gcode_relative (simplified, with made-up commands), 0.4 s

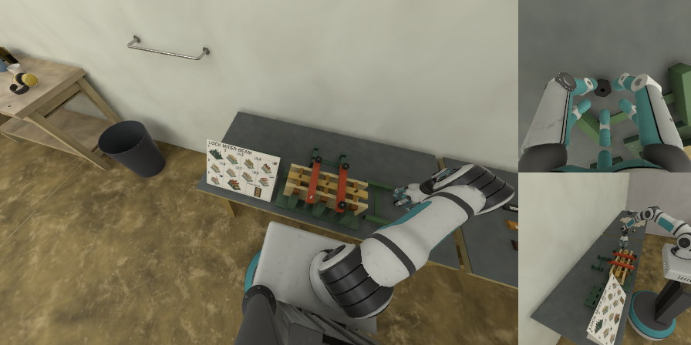R 556 -438 56, -1 1 -100, -10 100 1, 48, tips 0 -32 146, 30 -10 147, 19 26 147, -19 26 147, -31 -10 146. Base. Camera 8 202 950, 48 15 -86, 29 -96 0

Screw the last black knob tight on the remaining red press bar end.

G91 G1 X0.0 Y-1.1 Z-6.7 A-0.1 B-0.2 C0.1 S47.8
